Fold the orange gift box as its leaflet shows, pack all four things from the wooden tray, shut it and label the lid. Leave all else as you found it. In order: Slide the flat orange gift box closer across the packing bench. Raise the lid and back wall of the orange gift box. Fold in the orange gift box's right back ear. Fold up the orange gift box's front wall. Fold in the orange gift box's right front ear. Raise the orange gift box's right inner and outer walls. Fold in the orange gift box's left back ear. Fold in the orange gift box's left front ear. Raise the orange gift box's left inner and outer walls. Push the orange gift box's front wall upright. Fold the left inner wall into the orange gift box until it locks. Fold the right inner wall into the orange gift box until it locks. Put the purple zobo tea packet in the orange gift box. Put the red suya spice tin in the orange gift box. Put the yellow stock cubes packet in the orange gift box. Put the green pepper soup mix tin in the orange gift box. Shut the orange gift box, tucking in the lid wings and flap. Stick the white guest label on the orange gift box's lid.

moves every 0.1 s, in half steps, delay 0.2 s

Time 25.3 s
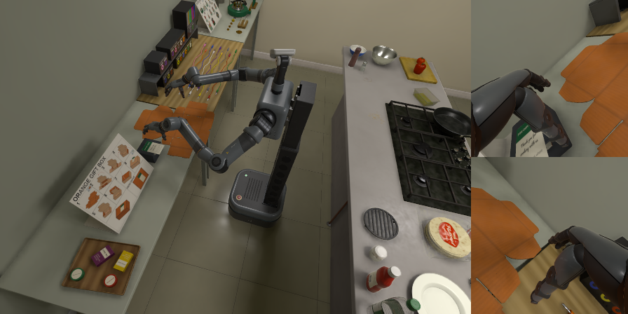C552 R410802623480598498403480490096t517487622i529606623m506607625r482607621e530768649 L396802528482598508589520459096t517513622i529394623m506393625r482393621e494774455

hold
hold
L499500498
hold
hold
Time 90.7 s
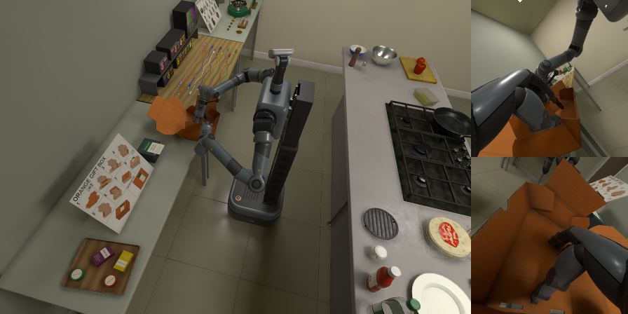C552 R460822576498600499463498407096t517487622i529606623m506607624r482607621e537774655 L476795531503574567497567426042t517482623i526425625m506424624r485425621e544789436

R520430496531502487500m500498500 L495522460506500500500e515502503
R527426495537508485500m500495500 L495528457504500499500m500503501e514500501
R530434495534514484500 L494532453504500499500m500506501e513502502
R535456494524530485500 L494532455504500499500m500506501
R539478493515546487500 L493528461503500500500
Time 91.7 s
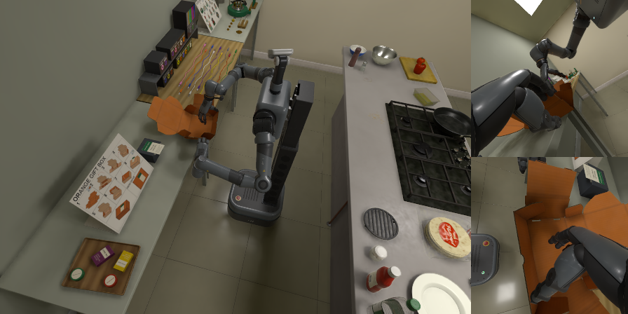C552 R478803574534592521423539450096t517487622i529606623m506608624r482607621e527764653 L472808509502567574498574433044t517484623i526423625m506423625r485423621e552792439

R522538489499550514500 L468504487499494498500
R516556491495536525500 L461502488497494500500
R510562494492526531500 L454502489497492500500
R499546496494516524500 L447502487497492500500
R486524499498506513500 L445502484497490500500e463494500
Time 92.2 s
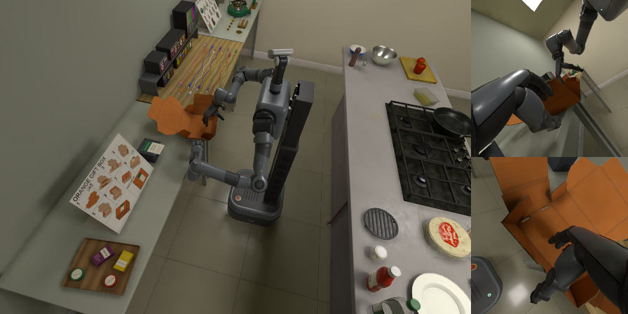C552 R483813570527596506405528484096t517487622i529606623m506608624r482607621e531771653 L463809506499568573501573432044t517484623i526423625m506423625r485423621e547793439

R469504503500502506500 L443504482497490500500
R458494506 L446504483497490500500
R451492507 L451502486497492500500
R448494507e475486492 L457502489498492501500
R447494508 L464500491498494501500
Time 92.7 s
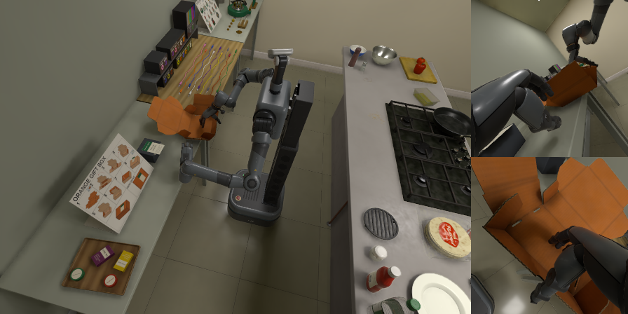C552 R476816571519598502402519489096t517487621i529606623m506608624r482607621e534774653 L448810502494570572507572431044t517484623i526423625m506423625r485423621e537792440

R451496507t499501500 L474500494498496501500
R470498505 L486500496
L496500498
hold
hold
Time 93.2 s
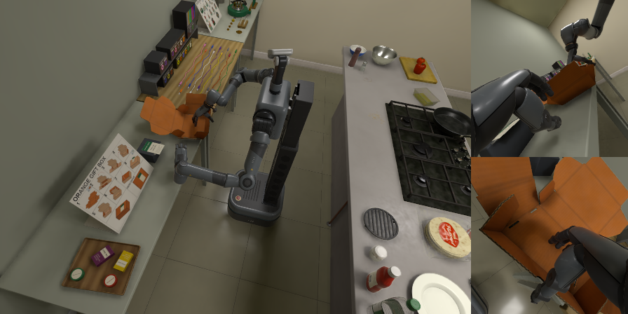C552 R464816572519598502403519488096t517487621i529606623m506608624r482607621e529772651 L441810500491570571509571430044t517484623i526423625m506423625r485423621e531792441

hold
hold
hold
L502498499
hold
L502500499
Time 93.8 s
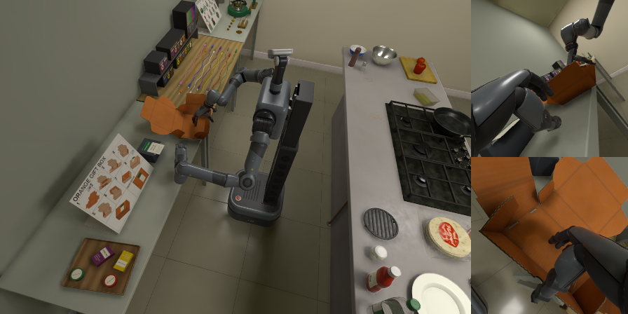C552 R465815572519598502402519489096t517487621i529606623m506608624r482607621e529772651 L441810500491570571509571430044t517484623i526423625m506423625r485423621e531792441

hold
hold
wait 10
R508502506500492497500 L507500502500496500500
R516504516502486496500 L513502502500494500500
R520504517500484494500 L517502504500494500500
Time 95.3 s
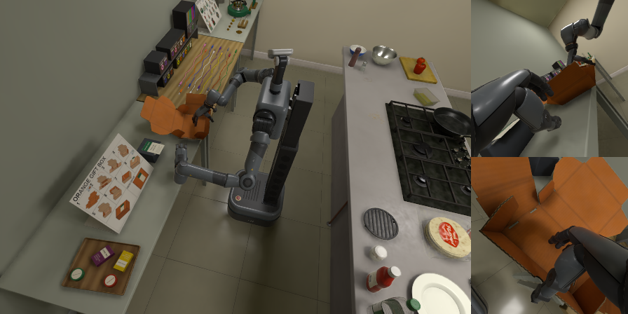C552 R465816572519598503403519488096t517487621i529606623m506608624r482607621e529772651 L441810500490570570509571430044t517484623i526423625m506423625r485423621e532792441

R517504514499484496500 L519502504500494500500
R509510511500490494500 L519502504500492500500
R501516504502496493500 L519504504500492500500
R497514500502500490500 L522504505500492500500
R496510498504500483500m500500501 L519502504500492500500
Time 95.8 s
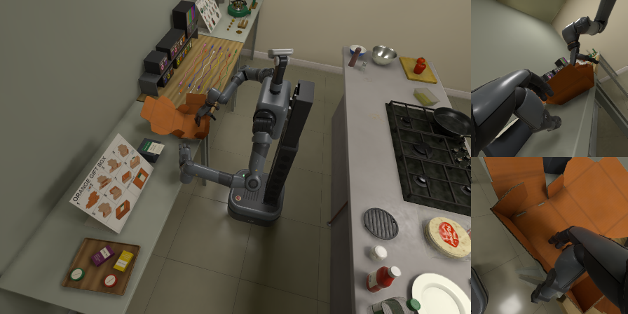C552 R469818576524597506406524476096t516487621i529606623m506608624r482607621e533770655 L446811501486570569514571431044t517484623i526423625m506423625r485423621e539793440

R493506498508500472500 L515502503500494500500e525496492
R490504498509500464500 L511504504500496500500
R493508498507500471500m500502501 L504504502
Rm500503501
R507514502m500505501
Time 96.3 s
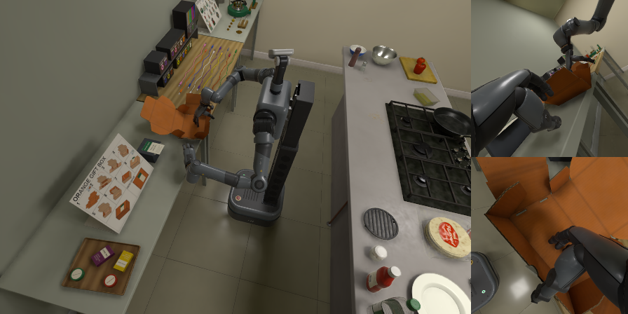C552 R466816575539591511411541478096t517487621i529606623m506604624r482607621e525768650 L451811502482570569518571432044t517484623i526423625m506423625r485423621e547792439

Rm500506501
Rm500506500
Rm500506500
L496502501
Rm500507500 L496502501
Rm500508500
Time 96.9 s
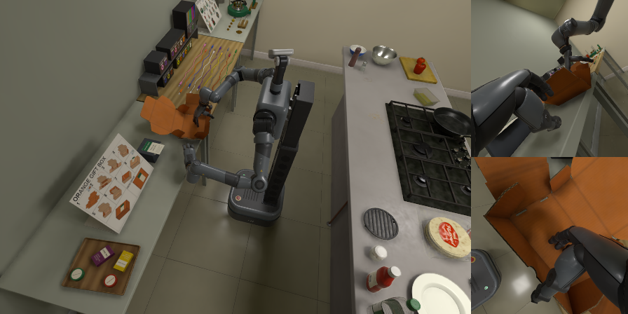C552 R466816575541591511412542478096t517487621i529606623m506604625r482607621e523767649 L451811501482570569518571432044t517484623i526423625m506423625r485423621e547793439

hold
Rm500508500
Rm500509499
Rt501502501
Rt503519503
Rt504529504
Rt504528503
Rt503526501
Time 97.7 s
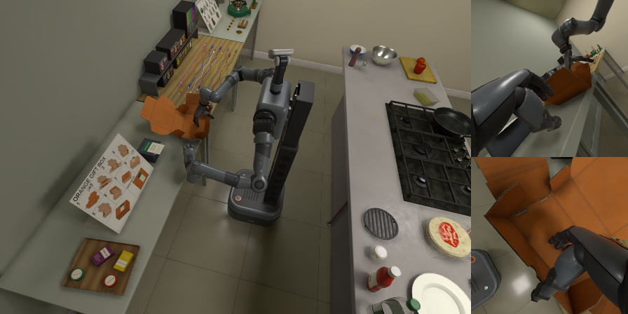C552 R466815575540591511412542478096t518493623i529606623m506605625r482607621e523767649 L450811502482570569518571432044t517484623i526423625m506423625r485423621e547793439

Rt503526499
Rt503526499
Rt503525497
Rt503525497
Rt503525496
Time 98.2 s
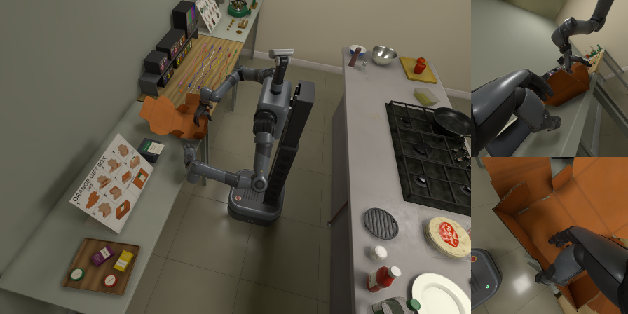C552 R467815575541590511412543478077t521516626i529606623m506613624r482607621e523767649 L451811502481570569518571432044t517484623i526423625m506423625r485423621e547793439

hold
hold
R501524504501502492500
hold
hold
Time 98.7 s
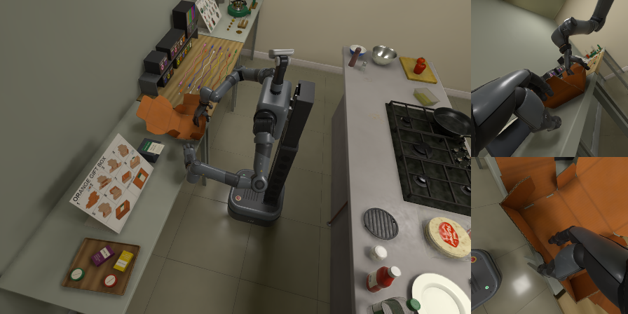C552 R467815575540591511412542477063t523532625i529606623m506618622r482607621e523767649 L451811501481570569518571432044t517484623i526423625m506423625r485423621e547793439

hold
R503522503t499498500
Rt499498499
R503510503t499500500m500499501 L493502501
R505492503t500502500m500501500 L489502499499502498500
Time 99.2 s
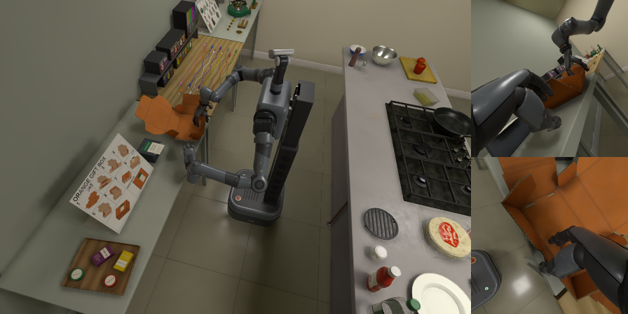C552 R467815575540591511412542478059t524536624i529606623m506616623r482607621e523767649 L450811501481570569518571432044t517484623i526423625m506423625r485423621e547793439

R512490508500512500500t501501501i500501500 L487502498499504498500
R517498511499528517500t500497500i500502499m500499500 L488500495500504500500
R523508512497536524500t498487500i500502499m500496501 L488498495501504502500
R525510511497532524500t495476500i500501500m500494502 L486500496500506500500
R522508505499526517500t495468499m500494501e529508515 L483502496500506500500
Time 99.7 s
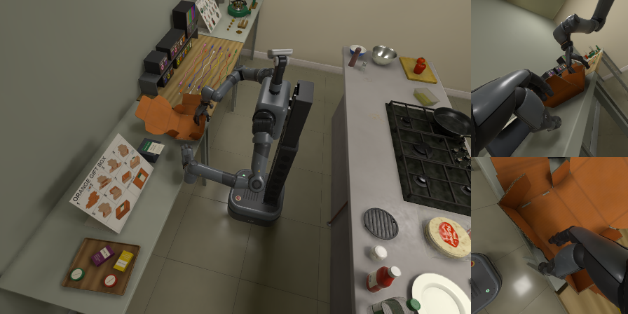C552 R468814576537593507408538487060t524535624i529606623m506616623r482607621e526768651 L448812501484571569517571431044t517484623i526423625m506423625r485423621e544793439

R520508499501520510500t496467499i500501500m500495501 L481502493500506500500
R518504490501514504500t498476498 L479502491500508500500
R518502484501512502500t499486497 L478502492500508500500
R520500480500512500500t499494498m500499500 L478502492500506500500
R520500480499514498500 L478502492500506500500
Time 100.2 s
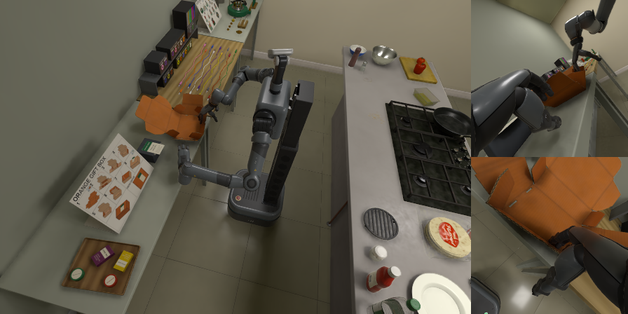C552 R474816576524597498403524509096t518491623i529606624m506608625r482607621e533772654 L443812499488570570512571431044t517484623i526423625m506423625r485423621e534792441

R519500479500514500500 L479502494500508500500
R519500479500512500500 L482500494500508500500
R507500481500504500500 L482500494500506500500
R491500486501494502500 L484502493498506501500
R474500491501484502500 L485502494498506501500
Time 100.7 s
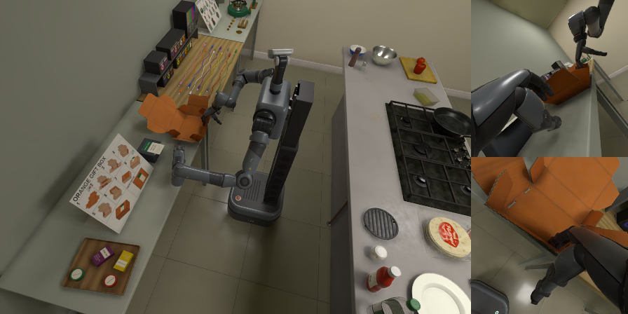C552 R479816571523597495405524520096t517487622i529605624m506607625r482607621e532775651 L438812498493570571508571430044t517484623i526423625m506423625r485423621e527791443

R463500490500476503500 L486500496500504500500
R458498491500474503500 L487500498499504498500
R459498492500474503500 L489500496500504500500
R472498495500482503500 L493500498500502500500
L497502500
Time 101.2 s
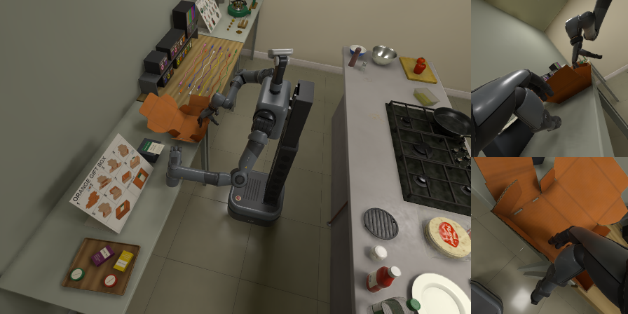C552 R472816568522597499403522505096t517487622i529605624m506607625r482607621e527773648 L434812496496571571504571430044t517484623i526423625m506423625r485423621e520790444

R500500500
hold
R500500500
L500500500
hold
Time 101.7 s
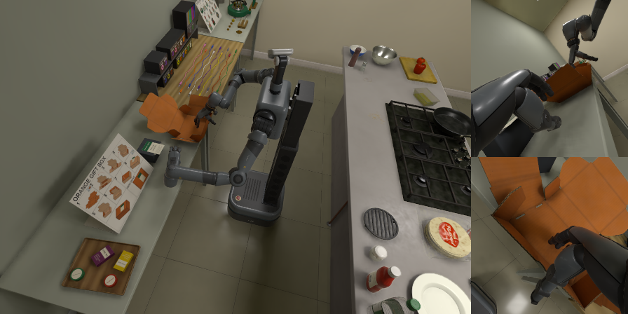C552 R468816567521598501402521498096t517487622i529605624m506607625r482607621e526772648 L433813496497571571503571429044t517484623i526423625m506423625r485423621e519789445

R502500499 L503498500
hold
hold
hold
R497508503500494497500 L504500502
R492514506499488496500 L507500502500498500500
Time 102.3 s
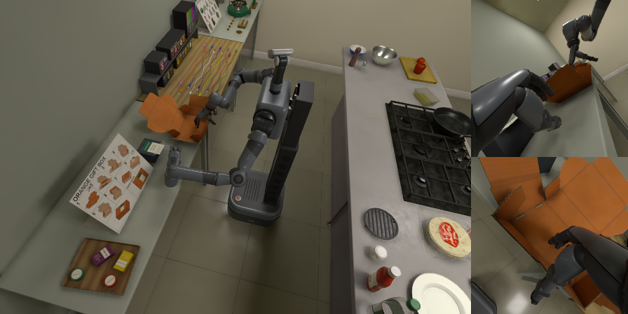C552 R468816567521598501402521498096t517487622i529605624m506607625r482607621e526772648 L433812496497571571503571429044t517484623i526423625m506423625r485423621e519789445

R494516505500492494500 L508500504500496500500
R498516504500498494500 L510498505500496500500
R497510500501498489500 L510498505500496500500
R497510500502500480500 L508500504500496500500
R492508499503500469500 L505502503500496500500
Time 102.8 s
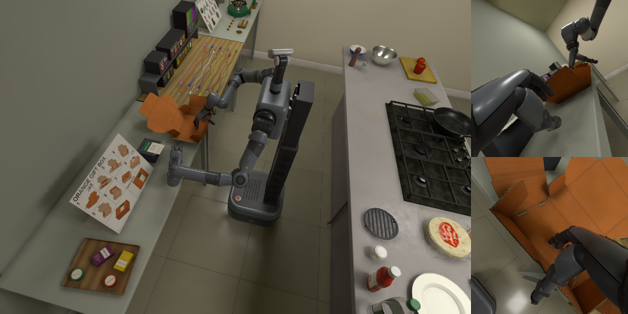C552 R467818568525597502403525492096t517487622i529605624m506607624r482607621e526772648 L435812497495571571505571429044t517484623i526423625m506423625r485423621e522790444

R490506501502500462500e464484473 L503502503
R497508500501500470500 L501502502
hold
Rm500504501
R508516501
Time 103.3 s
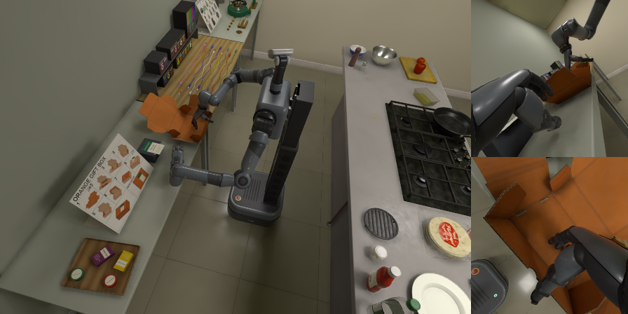C552 R465816568542590504410543493096t517487622i529605624m506604624r482607621e519768643 L437812497493571570507571430044t517484623i526423625m506423625r485423621e525791443

Rm500504502
Rm500504502
Rm500505501
Rm500506501
R508510501
R508500501m500507500
R510498499
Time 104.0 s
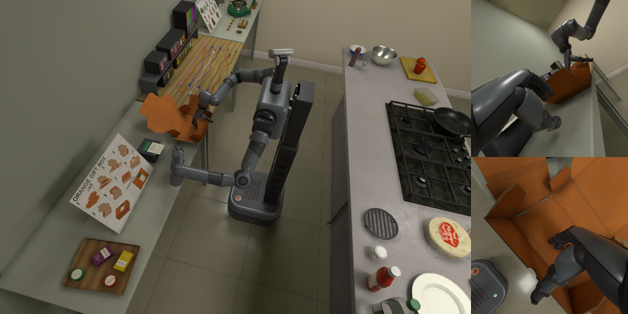C552 R465815568542591504409542493096t517487622i529605624m506605625r482607621e519768643 L437812497493571570507571430044t517484623i526423625m506423625r485423621e525791443

R514500498
R514510498
R509522498m500499499
R507526499m500498500
R507524499m500498500
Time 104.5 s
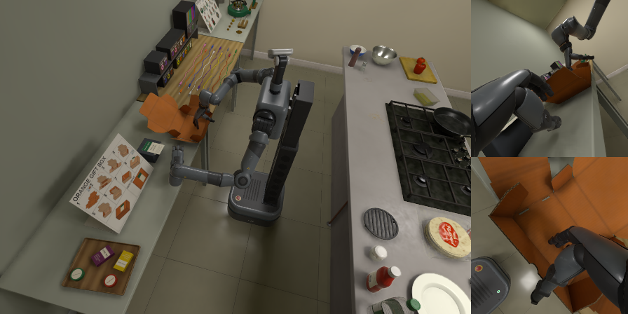C552 R467814568544590504410544493096t517487622i529605624m506612625r482607621e519768644 L437812497493571570507571430044t517484623i526423625m506423625r485423621e525791443

Rm500498501
Rm500498501
Rm500498502
R513522500500500500500
R517528499497500515500
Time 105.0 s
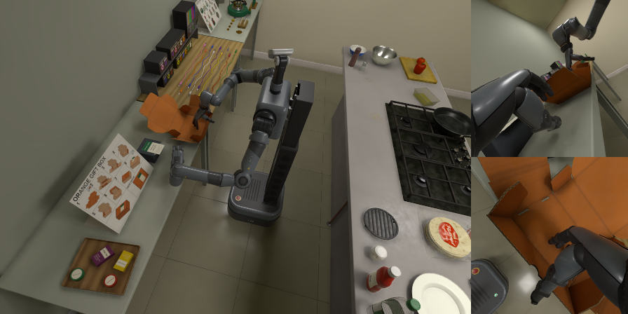C552 R467815568541591504409542493096t517487621i529605624m506609623r482607621e520769644 L437812497493571570507571430044t517484623i526423625m506423625r485423621e525791443

R517526499496500514500m500498502
Rm500499502
R507518499499500493500
Rm500497502
Rt499495498
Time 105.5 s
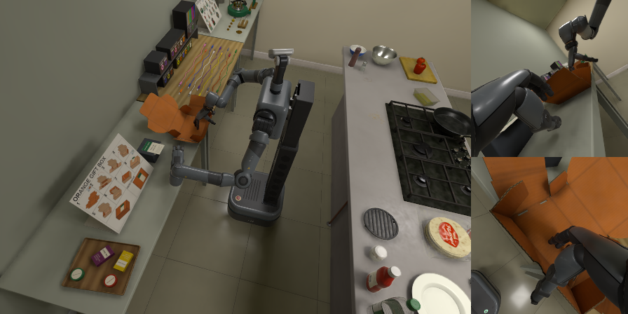C552 R468817567529596503405529493096t517487621i529605624m506608624r482607621e524771647 L437812498493571570507571430044t517484623i526423625m506423625r485423621e525791443

Rm500498502
Rt501507503
Rt501507503
Rt503519505
Rt504532505
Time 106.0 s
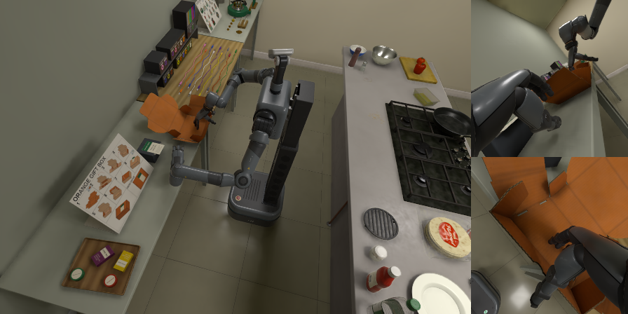C552 R468817567529596503404529493096t516485621i529605624m506608625r482607621e524771647 L437812497493571570507571430044t517484623i526423625m506423625r485423621e525791443

Rt504531503
Rt504530500
Rt504531497
Rt504529495
Rt504527492
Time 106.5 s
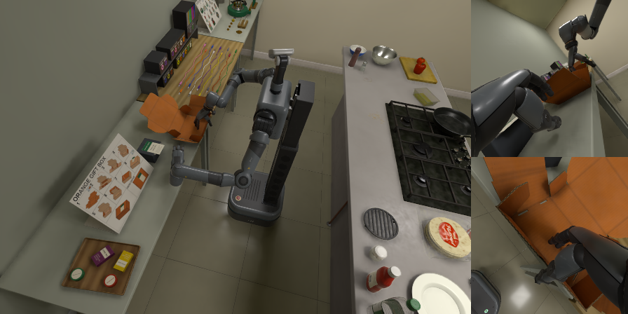C552 R468817567529596503405529493074t520517627i529605624m506610625r482607621e524771647 L437812497493571570507571430044t517484623i526423625m506423625r485423621e525791443

Rt503521493
Rt502510496
hold
L496502501t500501500i500498500m500499500r500498500
R502518499500500487500 L500502516t500506500i501494500m500494500r499494500
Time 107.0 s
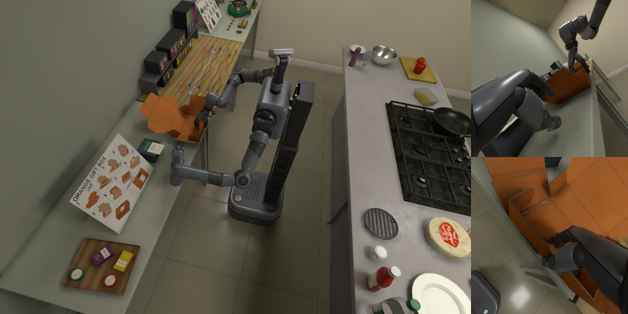C552 R468817567529596503404529493041t525550621i529605624m506609625r482607621e524771647 L437812497493571570507571430044t517484623i526423625m506423625r485423621e525791443

R500514497500500482500 L505500537e507504499
R500514497500500482500 L509494550502504499500t500504500
R502516499500500484500 L506484553503510500500
L502472556503518500500
L502464558503524500500
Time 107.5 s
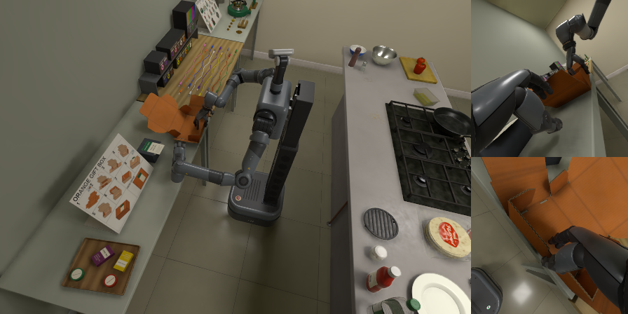C552 R468817567532595503406532494041t525549621i529605624m506608625r482607621e523770646 L439811504494570571506571430055t517489623i527418625m506417625r484417621e526792444

L502462564500526500500
L499466567496526498500
L500474565492520499500
L505484564490512501500
L508496562491504502500e484494509
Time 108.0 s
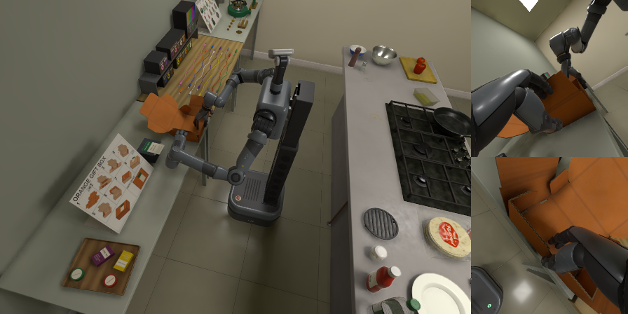C552 R468816567533594503406533494041t525549621i529605624m506608625r482607621e522770646 L440801522511571570490570430056t517489623i527417625m506417625r484417621e513790450

L508506559491502502500
L507516549488500502500
L505526543486500502500
L503532534483500504500
L502536524480500504500i500498500
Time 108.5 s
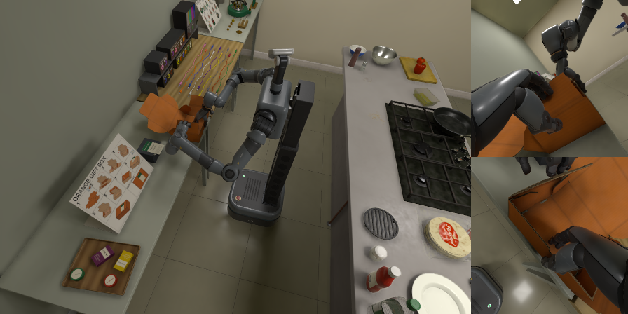C552 R467816567533594503406533494041t525549621i529605624m506608625r482607621e522770646 L443801536512577563486564424055t517489623i527419624m506417625r484417621e509789452

L500526513486500502500i500499500
L498514507
hold
Lm500499501
Rt499493501 L497504500
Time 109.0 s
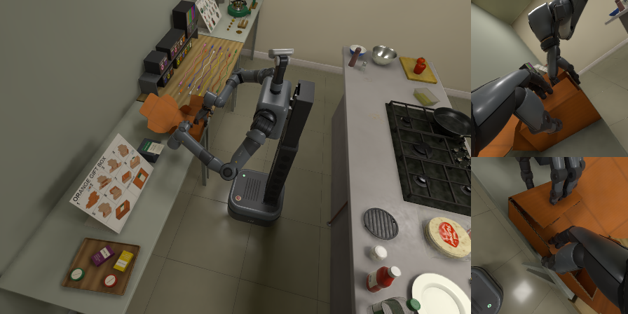C552 R468816567533594503406533494041t525549621i529605624m506608625r482607621e522770646 L444808541510584553484554417056t517490623i527417624m506418624r484417621e508789453

R504510499t500497501i500501500m500499501
R504502499t500501500m500501500
R507490499t500502500m500499500
R507478499t500500499i500501499m500499500
R504456499t498489501i500501500
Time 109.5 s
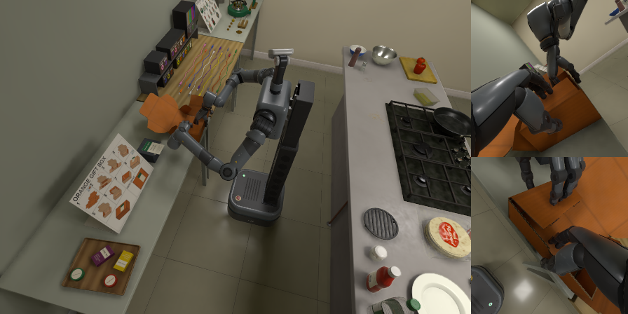C552 R468816567535594503406535494045t525546622i529605624m506609625r482607621e522770645 L444808542510584553484554417057t517490623i527417624m506417625r484417621e508789453

R504438499t496476502
R500414500t495470503m500499500e481462503 Lm500501500
R494392500t495466501e473450499
R484378503t496471500e469442495
R475374505e469418497
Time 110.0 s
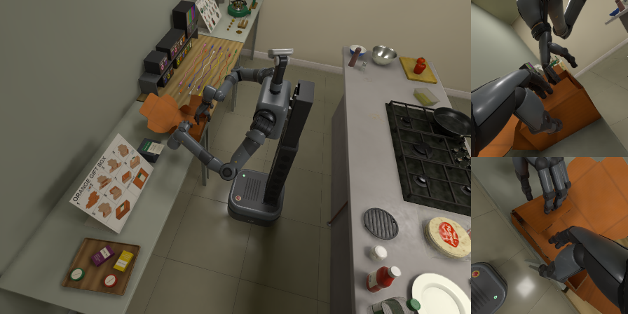C552 R469802567537593503407537493065t521526624i529607623m506608625r482607621e519765646 L444808542510584553484554417057t517490623i527417624m506416625r484417621e508789453

R471386506t499491499e473416496 Lm500502499
R470406505498500501500e482420497
R464436504498500504500e489440496
R453460506499500508500 Lm500503500
R433488504500500513500
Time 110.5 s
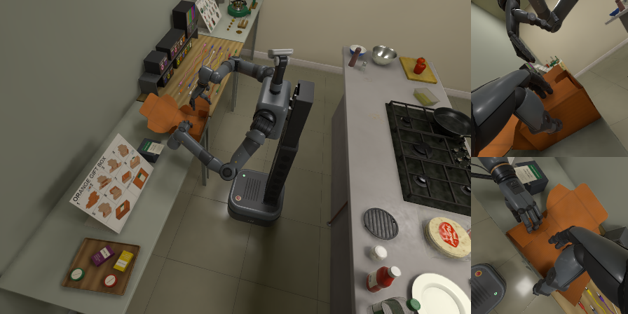C552 R463772568537593503407537493093t517497624i529606623m506607625r482607621e512745645 L444808542510584553484554417057t517490623i527417624m506415624r484417621e508789453

R411508507499500517500 Lm500504500
R393520510498500523500
R378524511499500527500i500499500 Lm500504500
R373526511498500528500i500498501
R370528510498500528500i500497501m500498500r500498500 Lm500504500
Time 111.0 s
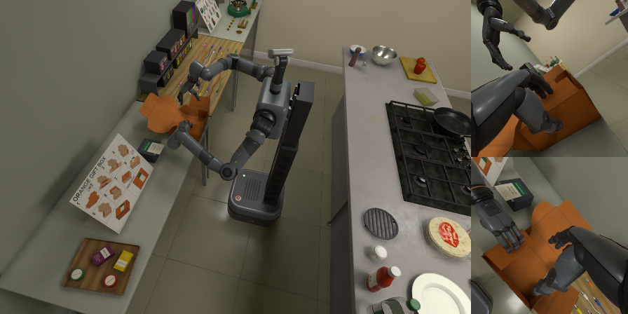C552 R442768570525597502403525493093t517497624i529606623m506607625r482607621e508741640 L444808542510584553484554417057t517490623i527417624m506416624r484417621e508789453

R370530510499500530500i500496501m500497500r500497500
R370530510499500530500i500496501m500496500r500496500
R372530509497500531500i500496500m500496500r500496500 Lm500505500
R374528509497500531500i500496500m500496500r500496500
R390526509499500527500i500497500m500496500r500496500
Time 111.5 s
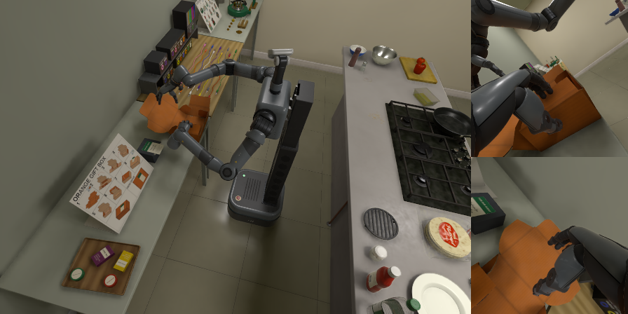C552 R407775572501600500400501492089t517497624i529601625m506604625r482604621e502745628 L444808542510584553484554417057t517490623i527417624m506416625r484417621e508789453

R411524507500502521500m500496500r500496500
R437532506499502514500m500497500
R459544504501500510500
R474552504
R481554503500500503500
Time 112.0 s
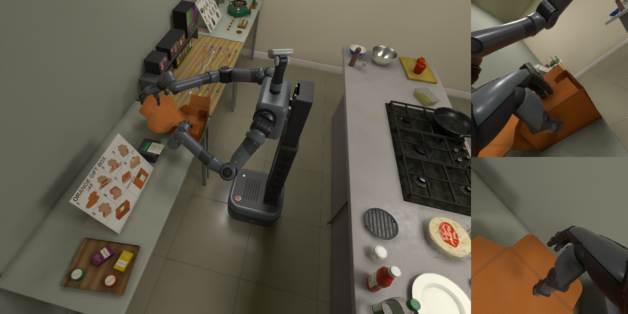C552 R379782574481598499402481493084t517497623i528597625m506598625r483597621e497746609 L444808542510584553484554417057t517490623i527417624m506417625r484417621e508789453

R493538501
R503512497500500497500
R516484497500500494500 Lm500504499
R529462494501500492500i500499500
R540452495501500492500e503486566
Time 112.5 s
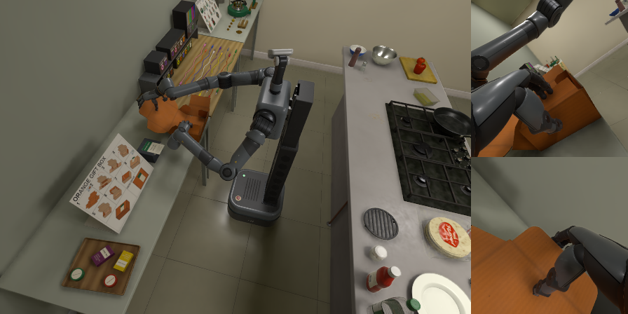C552 R376792575480598499402480493084t517497623i528598625m506597625r483597621e497749600 L444808541510584553484554417056t517490623i527417624m506418625r484417621e508789453

R546452492500500494500 L500502500m500502500
R548454491
R549456490500500497500i500498500 Lm500501500
R551458489
R553462489i500497501 Lm500501500
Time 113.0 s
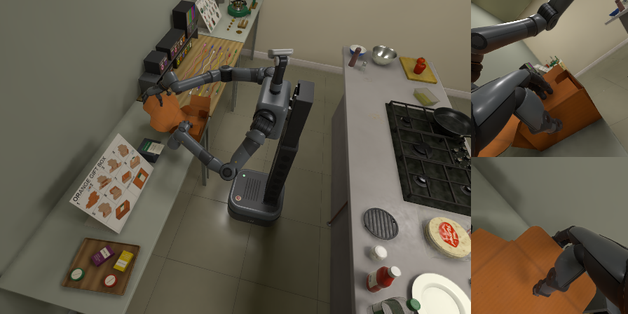C552 R388779573485599499401485493085t517497623i528598624m506597625r483597621e499746619 L444808542510584553484554417055t517490623i527417624m506419624r484417621e508789453

R553464489
R556466489e514490538 Lm500500501
R558470488
R561474488
R561478488
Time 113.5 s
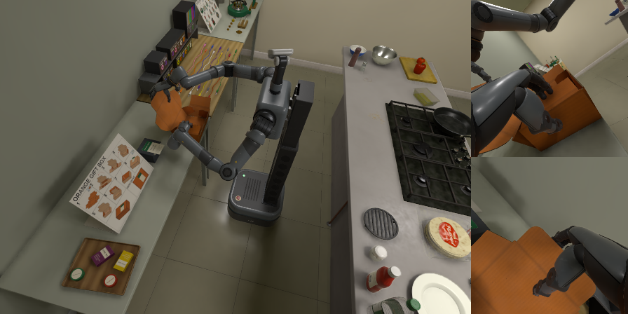C552 R401769570485599499401485493084t517497623i528597625m506597625r483597621e502745628 L444808541510584553484554417056t517490623i527417624m506418624r484417621e508789453

R561482488 Lm500499500
R562484487
R562486487e514498522
R563490488i500498500e512498521
R565494487e512496521
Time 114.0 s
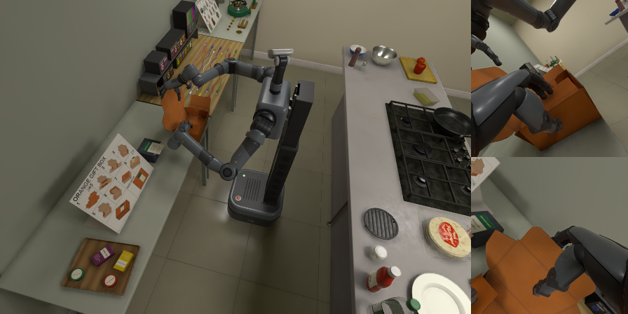C552 R418762567485599499401485493084t517497623i528597625m506597625r483597621e506745636 L444808541510584553484554417056t517490623i527417624m506418625r484417621e508789453

R563496488
R561496488
R540496492499500498500i500501500
R516498497
R502500499i500501500
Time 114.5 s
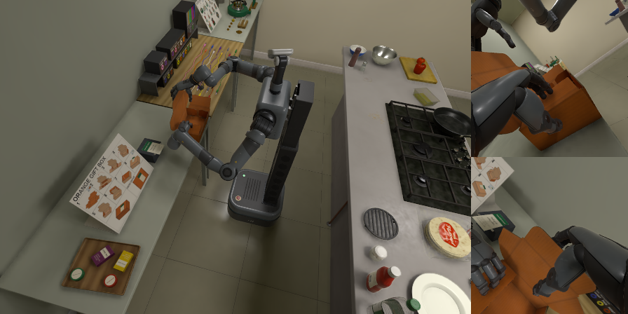C552 R435761564485599500401485493083t517497623i528595625m506597625r483597621e510746642 L444808541510584553484554417056t517490623i527417624m506417625r484417621e508789453

hold
Ri500501500 Lt500499500i500501500m500501499r500501500
L501508504490500503500t500495500i499505500m500505500r500505500
L501516510475500505500
L501522510468502506500t500495500i500505500r500505500
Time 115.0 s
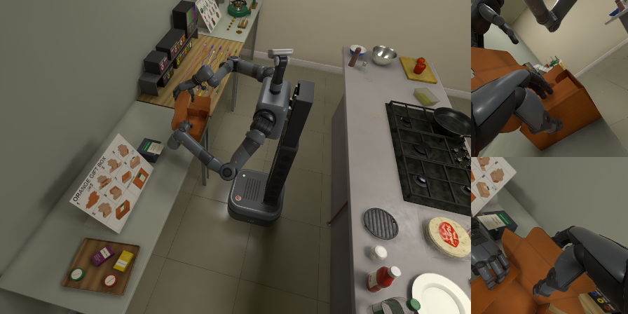C552 R438761563486599499401486493084t517497623i528596625m506597625r483597621e510746642 L444808541510584553484554417056t517490623i527417624m506416625r484417621e508789453

L502528509465502506500t500496500i500505500m500498500r500505500
L502532506463500505500t500496500i500499500m500497500r500505500
L501530504462500508500t500496500i500498500r500505500
L501528504462500508500t500496500r500500501
L500524503464500507500t500496500r500499500
